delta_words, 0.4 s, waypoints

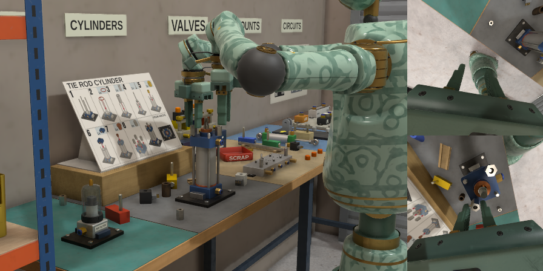R -28 278 1573, 1 100 1, 73 0 -68, 24. L 50 221 1322, 0 100 1, 21 -1 98, 44. Base. Camera 506, 0 20 98, 100 0 0

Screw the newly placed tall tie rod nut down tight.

R up 1 near 1 tipaway 0 close 17 L near 1 B500501500
